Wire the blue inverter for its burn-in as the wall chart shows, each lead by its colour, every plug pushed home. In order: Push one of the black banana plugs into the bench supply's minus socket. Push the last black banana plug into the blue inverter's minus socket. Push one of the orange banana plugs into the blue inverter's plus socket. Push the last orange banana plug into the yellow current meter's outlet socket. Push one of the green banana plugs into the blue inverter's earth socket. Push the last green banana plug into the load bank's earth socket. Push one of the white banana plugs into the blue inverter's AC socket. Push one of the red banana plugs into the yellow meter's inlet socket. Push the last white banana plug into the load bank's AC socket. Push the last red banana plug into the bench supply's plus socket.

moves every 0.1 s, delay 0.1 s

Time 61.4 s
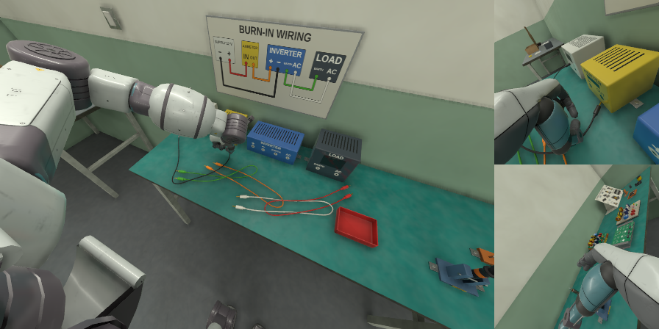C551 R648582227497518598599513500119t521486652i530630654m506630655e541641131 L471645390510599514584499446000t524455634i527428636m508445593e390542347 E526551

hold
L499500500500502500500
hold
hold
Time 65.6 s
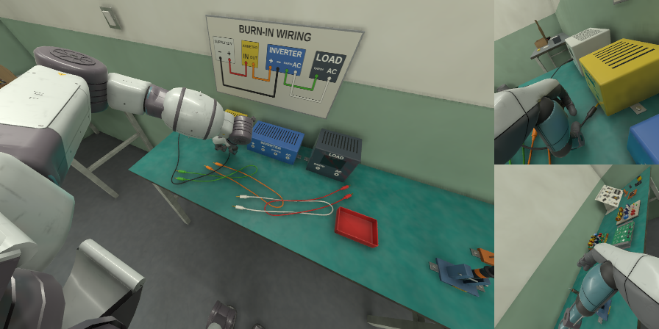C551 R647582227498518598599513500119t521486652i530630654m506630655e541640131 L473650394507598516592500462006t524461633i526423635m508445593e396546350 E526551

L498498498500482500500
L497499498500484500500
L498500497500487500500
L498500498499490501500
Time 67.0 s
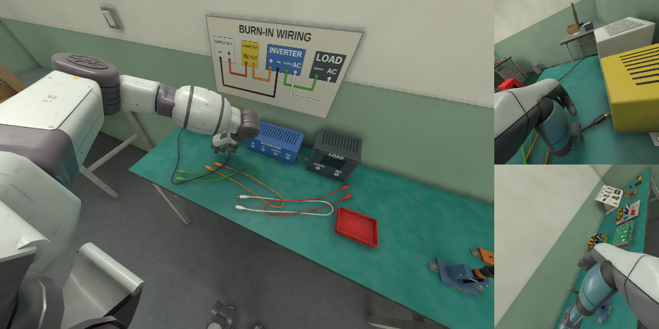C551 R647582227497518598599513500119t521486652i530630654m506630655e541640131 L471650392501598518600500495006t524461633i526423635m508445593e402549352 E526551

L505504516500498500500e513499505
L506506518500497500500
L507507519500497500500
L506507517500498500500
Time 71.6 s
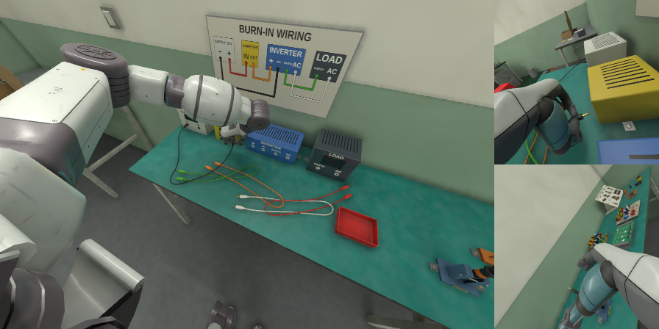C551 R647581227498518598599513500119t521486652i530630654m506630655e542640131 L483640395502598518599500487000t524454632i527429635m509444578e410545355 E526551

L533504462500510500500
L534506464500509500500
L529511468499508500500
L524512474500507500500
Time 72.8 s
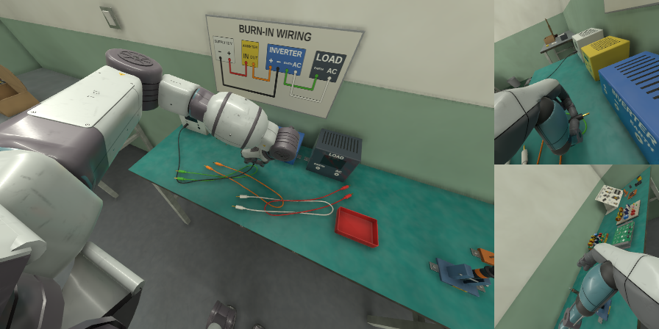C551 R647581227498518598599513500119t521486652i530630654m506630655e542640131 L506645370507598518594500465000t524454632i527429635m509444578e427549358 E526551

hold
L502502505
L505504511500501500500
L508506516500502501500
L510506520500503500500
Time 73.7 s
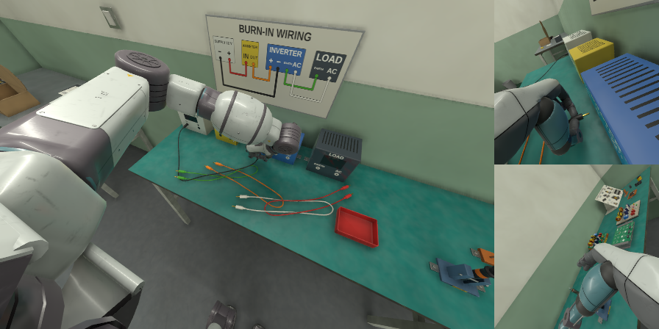C551 R647581227498518598599513500119t521486652i530630654m506630655e542640131 L512648381507598518592501462000t524454632i527429635m509444578e431550359 E526551

L504500508
L503500506
L502500505
L502500504
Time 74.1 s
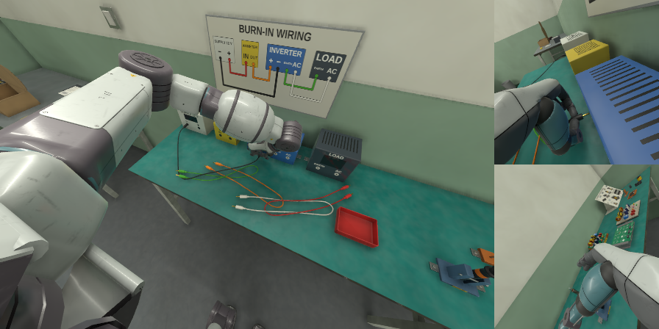C551 R647581227498518598599513500119t521486652i530630654m506630655e542640131 L513648384507598518592501462000t524454632i527429635m509444578e433550359 E526551

L501499504
L501499504
hold
L501500501
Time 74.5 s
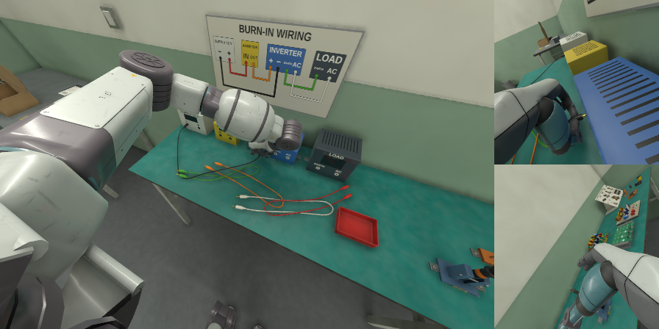C551 R647581227498518598599513500119t521486652i530630654m506630655e542640131 L513648385507598518592501462000t523454632i527429635m509444578e433550359 E526551

hold
hold
L501500501
L502500503
L504500504t506482490e505497500
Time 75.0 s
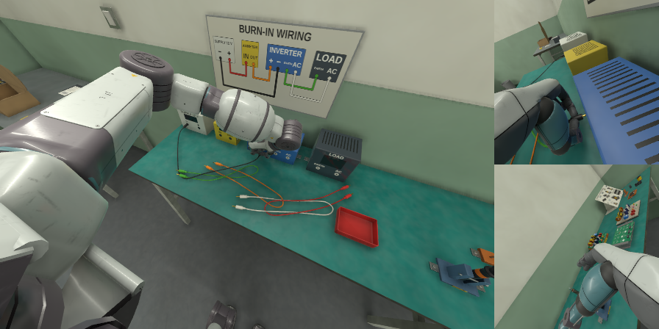C551 R647581227498518598599513500119t521486652i530630654m506630655e542640131 L514648386507598518592501462000t523454632i527429635m509444578e434550359 E526551

L505500505e506497500
L506500506e505497501
L506501505
L506499505
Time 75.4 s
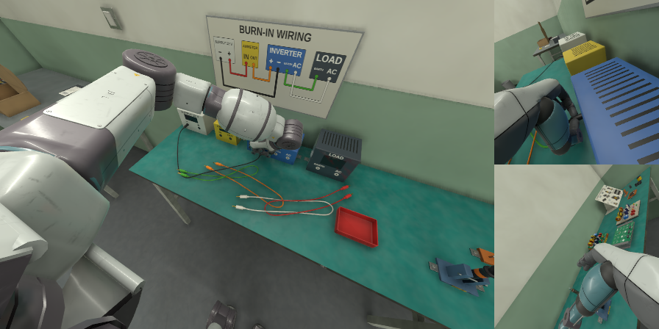C551 R647582227498518598599513500119t521486652i530630654m506630655e541640131 L515649387507598518592501462000t524454632i527429635m509444578e435550359 E526551

L507499506
L507500507
L508500508t504482490
hold
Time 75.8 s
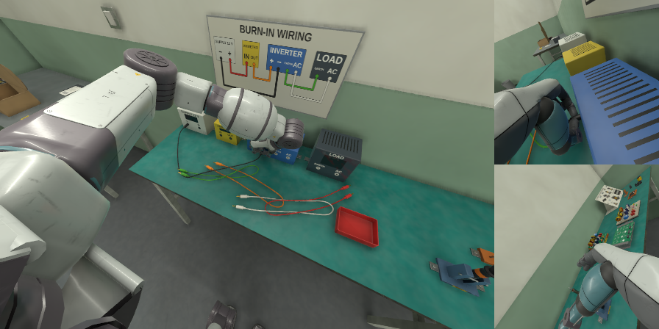C550 R648581227498518598599513500119t521486652i530630654m506630655e542640131 L516648388507598518593501462000t523454631i527429635m509444578e437550360 E526551

hold
hold
hold
L505500505
L504500505
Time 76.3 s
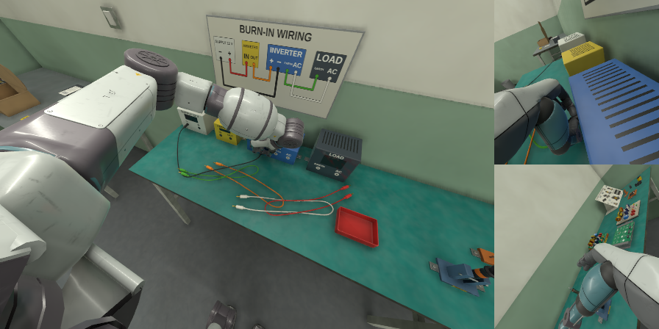C551 R648581227498518598599513500119t521486652i530630654m506630655e542640131 L516648389507598518593500462000t522453631i527428635m509444578e437550360 E526551

L502500502
L500500498t503487493i503515492
L500500497t501495498i501506498
Lt499500500i500500501
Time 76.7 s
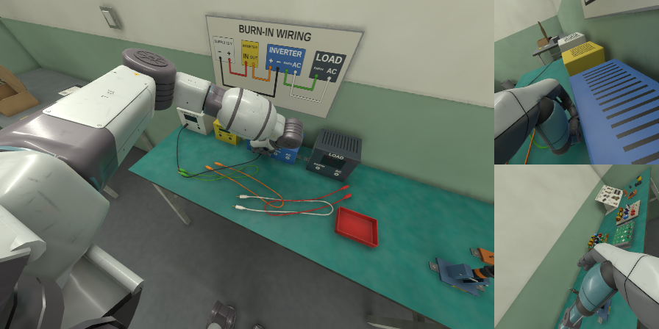C551 R647581227498518598599513500119t521486652i530630654m506630655e542640131 L515648388507598519593500462000t523454632i527428635m509444578e436550359 E526551

Lt499501500i500499500
hold
Lt500501499i500500499
Lt500502499i500499499
L500500499t500503499
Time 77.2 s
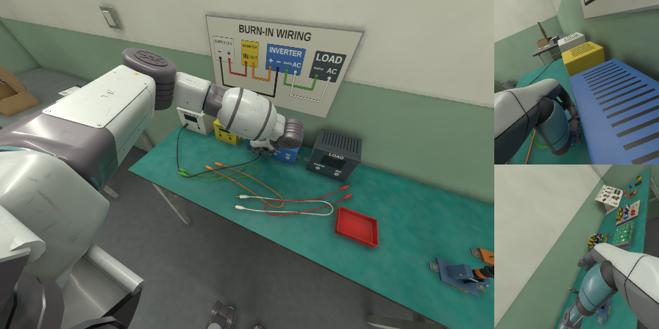C551 R647581227498518598599513500119t521486652i530630654m506630655e541640131 L515648388507598518592501462000t523455632i527426636m509444578e435549359 E526551

Lt500502500i500499499
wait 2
Lt500499500
L500499500
L500494499
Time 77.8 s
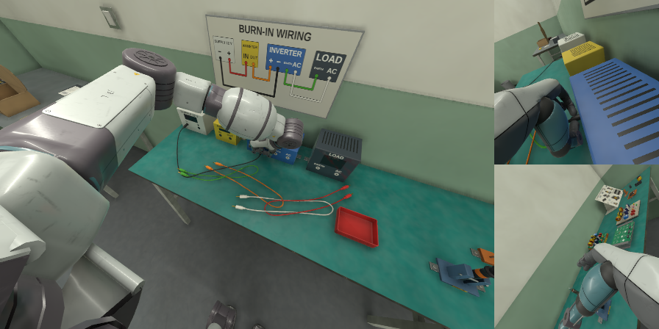C551 R647581227498518598599513500119t521486652i530630654m506630655e542640131 L515648388507598518592501462003t522458631i527425635m509444578e435549359 E526551

L499489497
L497486494500498500500t500501501m500501504
L495486491500494500500t501502501m500502509
L494487488500490500500i500500501m500502509e502488501
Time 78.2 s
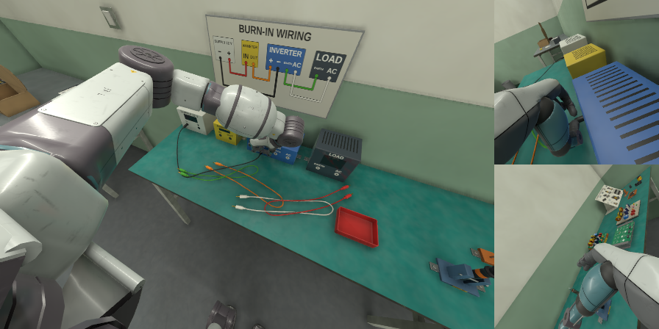C551 R647581227497518598599513500119t521486652i530630654m506630655e542640131 L515644386507598518593500463002t523457631i527425634m509444579e434548359 E526551

L494490487499486500500t501503501i499498501m500501509e508484501
L492491488499483500500m500500506e509482501
L488492489499481501500i500499500e506484501
L484495491499480501500m500499503e500491500
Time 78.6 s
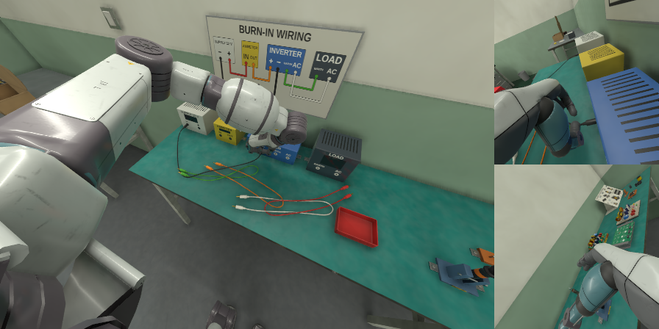C551 R647582227498518598599513500119t521486652i530630654m506630655e541641131 L512640381504598519598500480005t524460633i526423635m509446590e436543360 E526551

L483495493499480500500e497491500
L481497496499480500500e496488500
L480499496499481501500e494493500
L481497498499481500500e490499499
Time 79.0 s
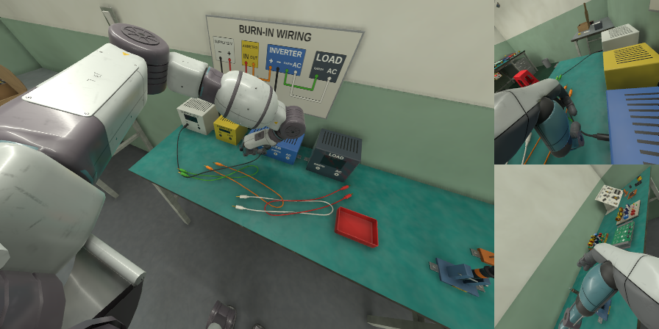C551 R647581227498518598599513500119t521486652i530630654m506630655e541640131 L505638378499598519600500509006t524461633i527423635m509445593e435538360 E526551

L481499499499481500500
L480500500499481500500
L480501500499481500500
L481501500500481500500
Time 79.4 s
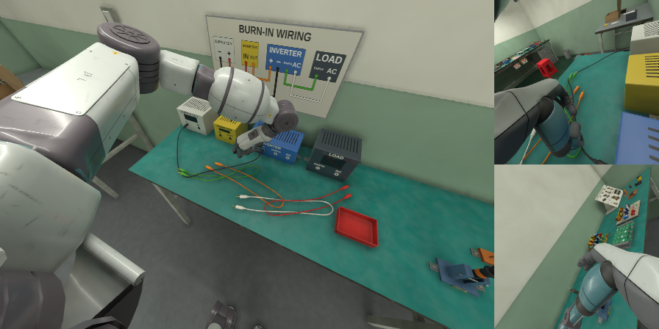C551 R647581227497518598599513500119t521486652i530630654m506630655e541640131 L496637377494598517594500535006t524461633i527423635m509445593e429538359 E526551

L481501499500481500500
L481503498499481500500
L481505499499481500500
L482507499500481500500
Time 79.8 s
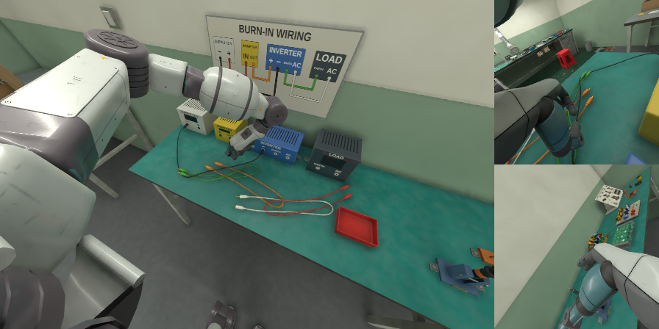C551 R647581227497518598599513500119t521486652i530630654m506630655e541640131 L488638376489598515580500560006t524461633i527423635m509445593e422541358 E526551

L482508498500481500500
L483509498500481500500e482504495
L484510497499481499500e483505495
L485511497499481499500e483506495
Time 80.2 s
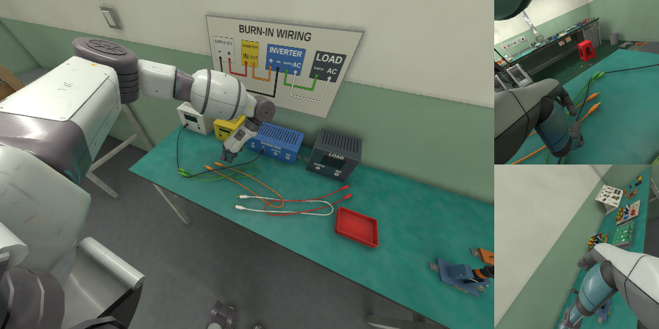C551 R647581227497518598599513500119t521486652i530630654m506630655e541640131 L480641375486598511561500580006t524461633i527423635m509445593e414544356 E526551

L485513497500482500500
L487511498500484500500
L490510498500487499500
L491510497500491499500
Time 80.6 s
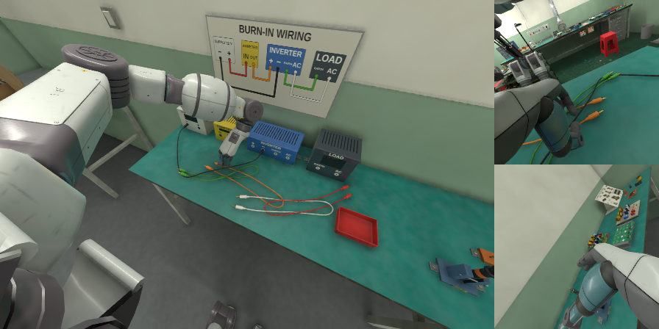C551 R647581227497518598599513500119t521486652i530630654m506630655e541640131 L474646374484598507538500593006t524461633i527423635m509445593e408546354 E526551

L492509497500495500500
L494507498
L497504499
L498502500
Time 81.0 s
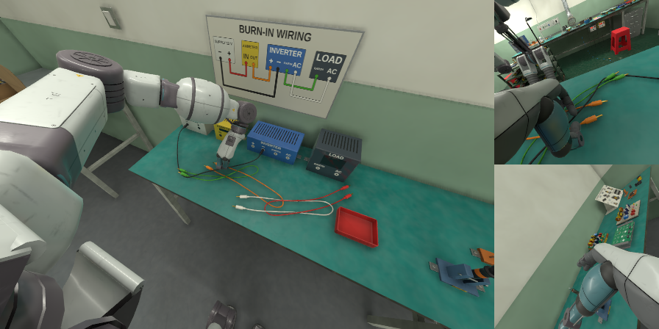C551 R647581227497518598599513500119t521486652i530630654m506630655e542640131 L471650373484598505529500596006t524461633i527423635m509445593e404548353 E526551

hold
hold
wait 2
L496502501500499500500
L492506502
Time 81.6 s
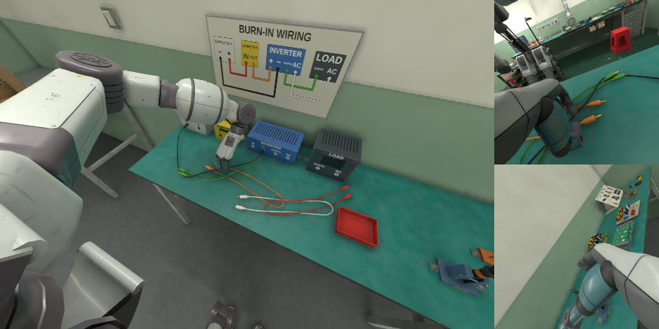C551 R647581227498518598599513500119t521486652i530630654m506630655e541640131 L471650373484598505530500595006t524461633i527423635m509445593e404549353 E526551

L489510503500498500500
L489512504
L491511503
L495510502
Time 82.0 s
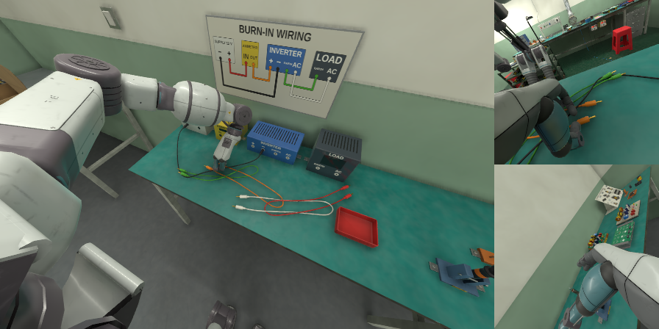C551 R647581227497518598599513500119t521486652i530630654m506630655e541640131 L467654374483598505528500596006t524461633i527423635m509445593e402550352 E526551

L498508500
L500506500500500500500
hold
hold
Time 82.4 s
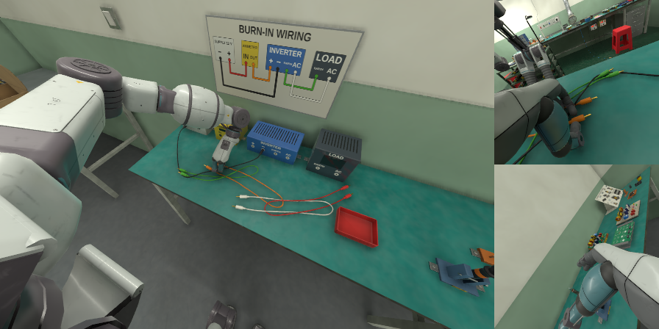C551 R647582227497518598599513500119t521486652i530630654m506630655e541640131 L465657374483598505527500596006t524461633i527423635m509445593e402552352 E526551

Lt501499500i500501500
Lt500495500i500504500
hold
Li500504500
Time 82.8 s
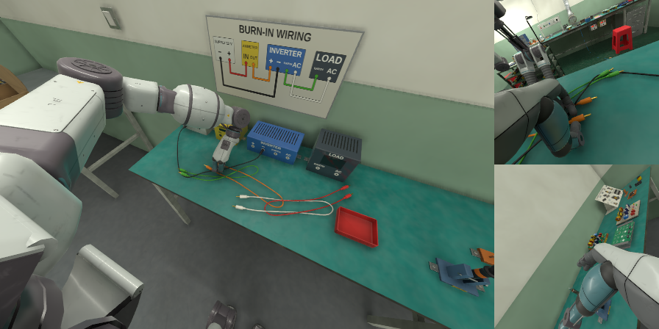C551 R647582227497518598599513500119t521486652i530630654m506630655e541640131 L465657374483598505527500596005t524460633i527423635m509445593e402552352 E526551

Lt500497500i500505500
Lt500503500i500502500
Lt501494497i501508496m500500498
Lt502485493i503515492m500501496
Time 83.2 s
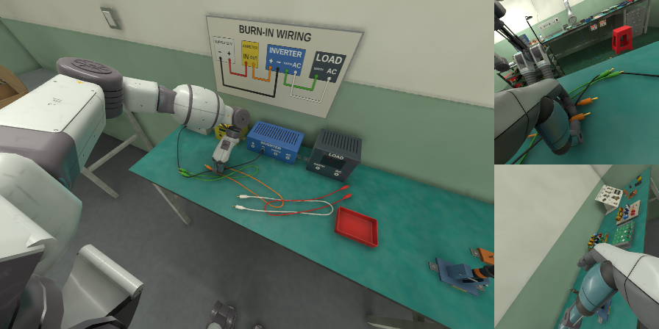C551 R647582227498518598599513500119t521486652i530630654m506630655e541640131 L465657374483598504527500596000t524456633i527426636m509445593e402552352 E526551

Lt503478489i504521488
Lm500500496
Lm500500496
Lt503480489m500500496
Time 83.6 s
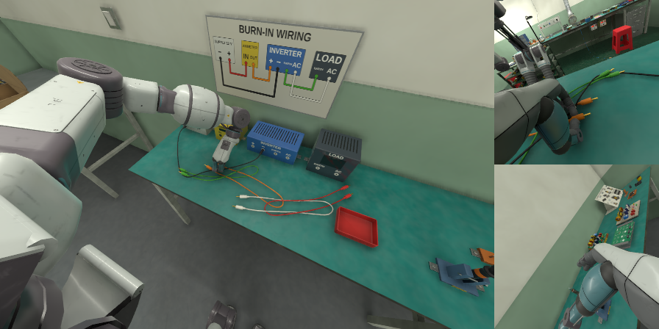C551 R647582227498518598599513500119t521486652i530630654m506630655e541640131 L465657374483598505527500596000t524454632i528429634m509446589e402552352 E526551

Lm500500496
L499498501t504480489i503520488m500500496
L499494501
L500489501500502500500m500500496
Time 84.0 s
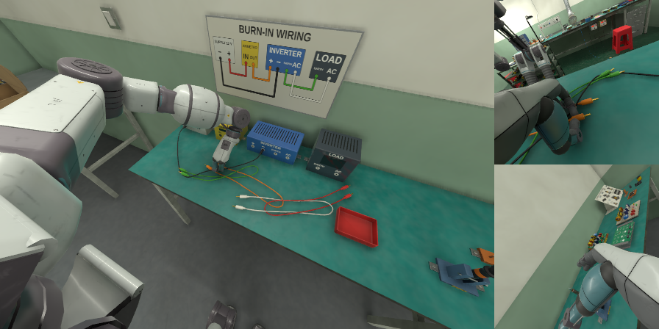C551 R647582227497518598599513500119t521486652i530630654m506630655e541640131 L465657374483598505527500596000t523454632i528429635m509446584e402552352 E526551

L501487500500505500500
L502487499500510500500
L502488499500514500500m500499498e505490503
L504488500500516500500
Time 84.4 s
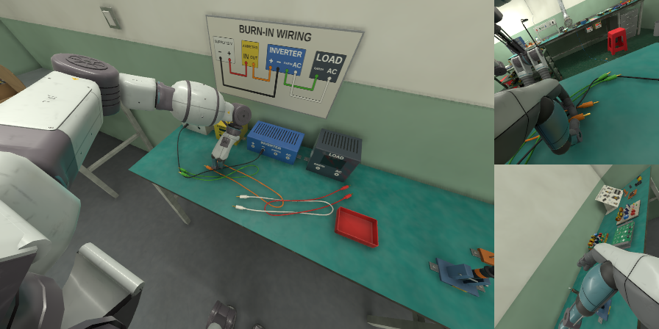C551 R647581227498518598599513500119t521486652i530630654m506630655e541640131 L466652374484599506534500594000t523454632i527429635m509446580e401549351 E526551

L505487500500518501500
L507488500500518501500
L508489500500518501500
L509490500500519500500
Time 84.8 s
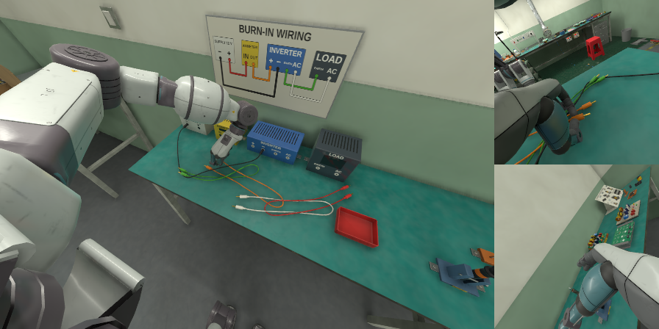C551 R647581227498518598599513500119t521486652i530630654m506630655e541640131 L468646375486598510557500583000t523454632i527429635m509445579e404545353 E526551

L510490500500519500500
L511492500500519501500
L512494500501519501500e512491504
L512495500501519500500e510491503
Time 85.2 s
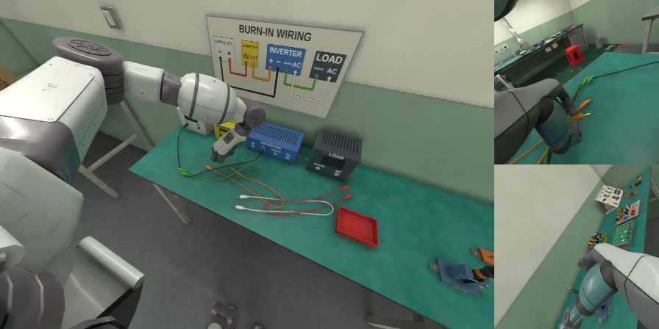C551 R647581227498518598599513500119t521486652i530630654m506630655e542640131 L472643375489598513577500564000t523454632i527429635m509445579e408543354 E526551

L513495500500518500500e510492503
L513497500500518500500
L513498500500519500500
L513499501500519500500
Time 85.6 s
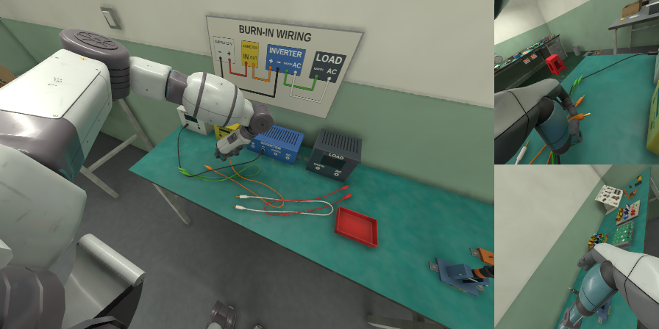C551 R647582227498518598599513500119t521486652i530630654m506630655e541640131 L477641375493598516591500541000t523454632i527429635m509445579e412540356 E526551

L514500500500518500500
L514501500501518500500
L513502500501519500500
L512503500501519500500
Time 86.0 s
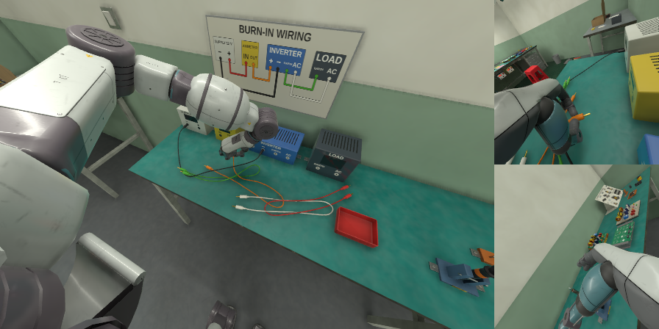C551 R647582227498518598599513500119t521486652i530630654m506630655e541640131 L483641376497598518599500515000t523454632i527429635m509445579e416538357 E526551

L513504500500519500500e508494502
L513504501500518500500
L512504501500518500500
L510504501501516499500
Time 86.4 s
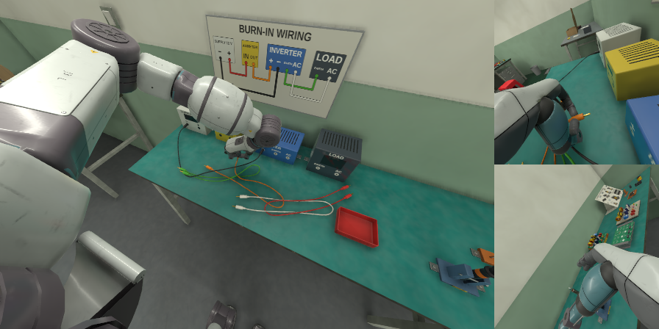C551 R647581227498518598599513500119t521486652i530630654m506630655e542640131 L489642376502598518599500487000t523454632i527429635m509445579e419536357 E526551

L508504500501513499500
L507504500500510500500
L507503501500507500500
L506502501
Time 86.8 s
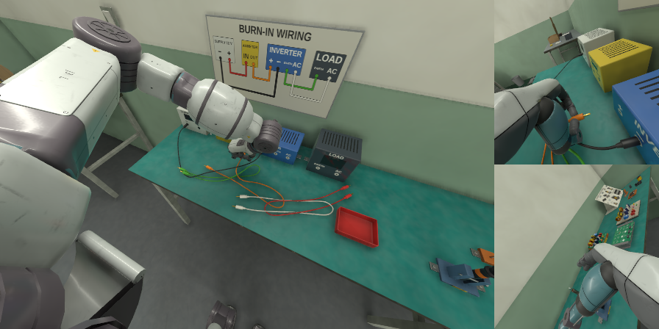C551 R647581227497518598599513500119t521486652i530630654m506630655e542640131 L493644376506598518595500468000t523454632i527429635m509445579e420536357 E526551

L503501500
L501501500
hold
hold
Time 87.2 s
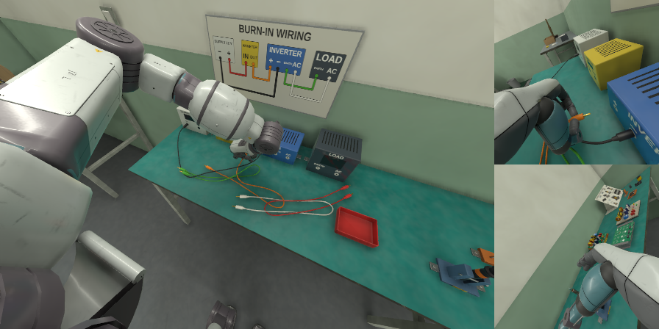C551 R647581227497518598599513500119t521486652i530630654m506630655e541640131 L494645376506598518594500465000t523454632i527429635m509445579e421536358 E526551

hold
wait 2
L502502504
L505504509499499501500
L508506514497498501500
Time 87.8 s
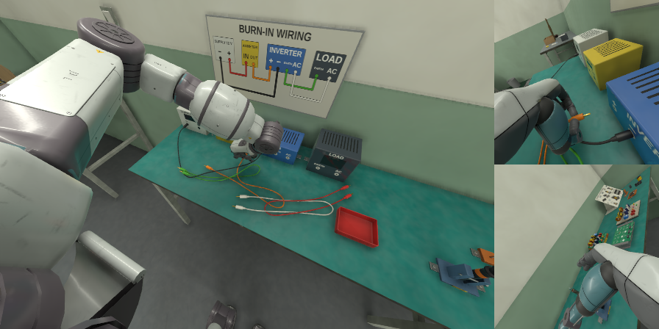C551 R647581227498518598599513500119t521486652i530630654m506630655e542640131 L495645378506598518594500466000t523454632i527429635m509445579e421536358 E526551

L510507518497498501500
L510506519498498501500
L508504517499498501500
L506501513
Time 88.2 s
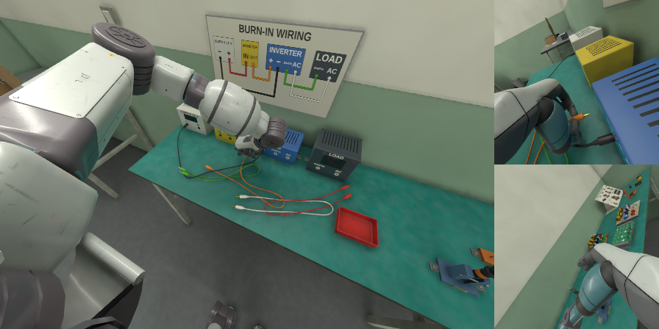C551 R647581227498518598599513500119t521486652i530630654m506630655e541640131 L498648384504599514595500469000t523454632i527429635m509445579e426538359 E526551

L505500509500500500500e508497501
L504500507
L503500506
L502501505
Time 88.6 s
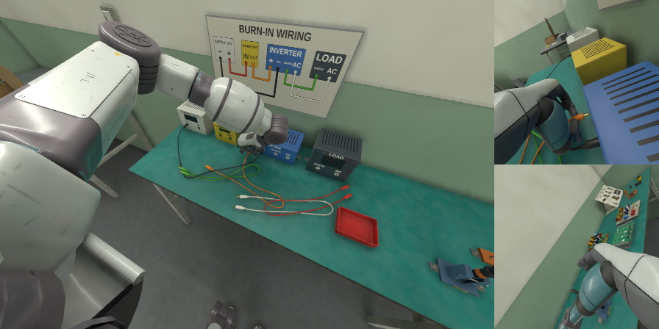C551 R647581227498518598599513500119t521486652i530630654m506630655e542640131 L500648389504599513595501469000t523454632i527429635m509445579e429538359 E526551

L502500504
L501500504
L501499503
L501500502
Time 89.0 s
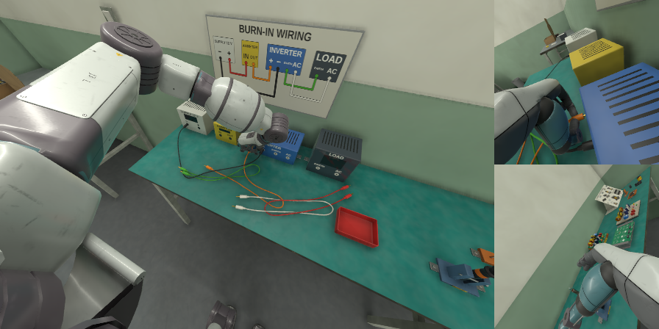C551 R647581227498518598599513500119t521486652i530630654m506630655e542640131 L501648390504599514595500469000t523454632i527429635m509445579e430538359 E526551

L501500501
hold
hold
L501500501
L502500503
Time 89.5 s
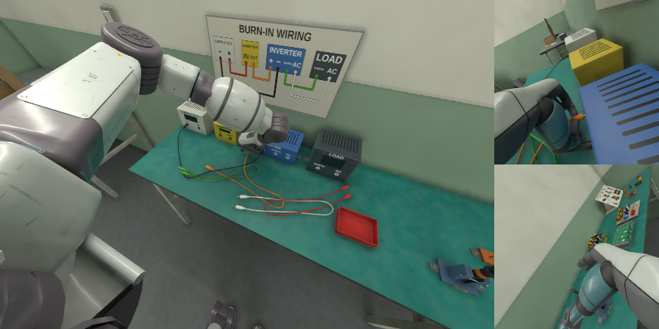C551 R647581227498518598599513500119t521486652i530630654m506630655e542640131 L501648390504599514595500469000t523454632i527429635m509445579e430538359 E526551

L503500504
L505499505
L505500505
L505500504
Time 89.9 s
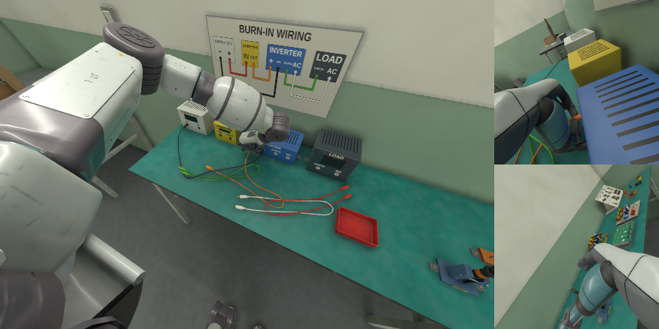C551 R647581227498518598599513500119t521486652i530630654m506630655e542640131 L502648392504599514595501469000t523453632i527428635m509445579e431538359 E526551

L506500505
L506500506
L507500506
L507500506
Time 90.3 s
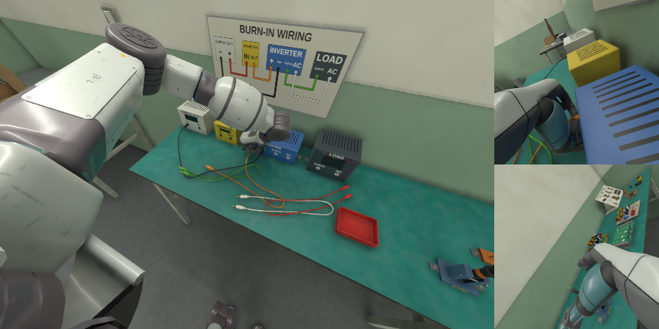C551 R648581227498518598599513500119t521486652i530630654m506630655e542640131 L503648393504599514595500469000t523453632i527428635m509445579e433539360 E526551

L507500506
hold
hold
hold
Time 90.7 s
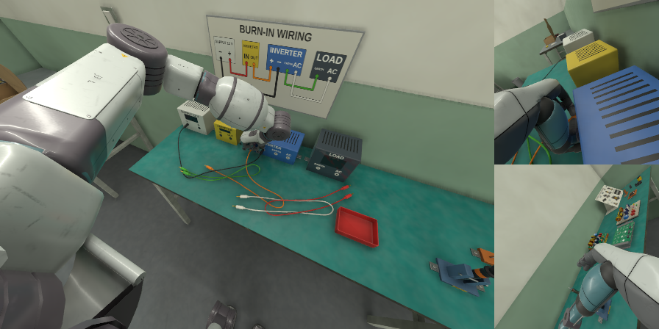C551 R648581227498518598599513500119t521486652i530630654m506630655e542640131 L504648394504599514595500470000t523452632i527428635m509445579e433539360 E526551

hold
L505499504
L504499505
L502499502
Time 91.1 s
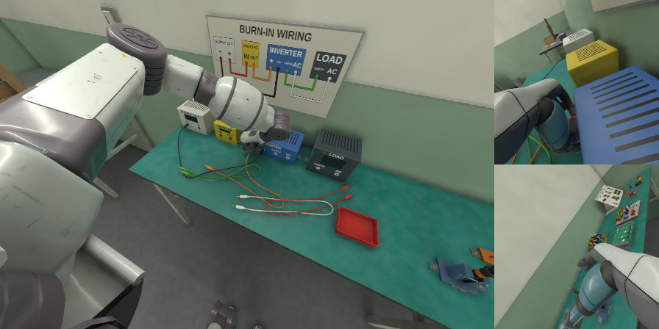C551 R648581227498518598599513500119t521486652i530630654m506630655e542640131 L503648394504599514595500470000t523452632i527428635m509445579e433539360 E526551

L500499498t503485492i503517491
Lt501495497i501506497
L501499499t499500500i499500500
Lt498501500i496499500
